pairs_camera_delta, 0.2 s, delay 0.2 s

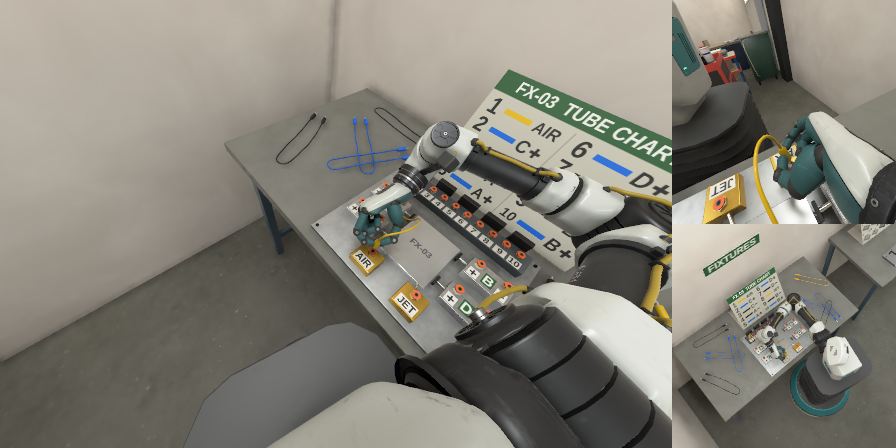R 83 49 468, -5 99 16, -100 -4 -6, 2, tips 18 34 106, 19 57 108, 7 46 62, -10 43 56, -22 42 51. Base. Head -27 48. Camera 487, 7 -54 -84

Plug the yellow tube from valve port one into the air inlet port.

position x=+1 y=+0 z=+1 rotation rx=-3.6 ry=-0.5 rz=+0.0 grip=-2 thumb thumb_x=+0 thumb_y=+7 thumb_z=-3 index index_x=+2 index_y=-7 index_z=-4 middle middle_x=+0 middle_y=+0 middle_z=+0 ring ring_x=+0 ring_y=+0 ring_z=+0 little little_x=+1 little_y=-1 little_z=+0 | base forward=+0 left=+0 turn_left=+0.0
